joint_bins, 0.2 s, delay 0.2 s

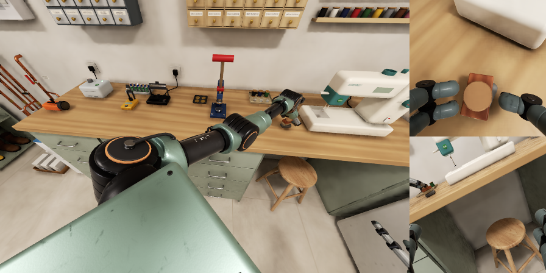R joints 5 27 88 100 -40 38, 626 -261 925, 78 61 -15, 52 -77 -38, 126, tips 0 -75 146, 12 74 147, -12 74 147. L joints 67 0 28 1 -55 75, 848 241 970, 64 0 -77, -19 -97 -15, 39, tips 0 30 130, 12 -27 131, -12 -27 130. Torso joints 701. Camera 104 62 1462, 42 54 -73, 79 -62 0

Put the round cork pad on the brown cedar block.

128 128 128 128 128 128 255 128 128 128 128 128 128 128 128 128 127 128 138 128 119 128 106 128 132 133 128 120 137 128 120 137 128
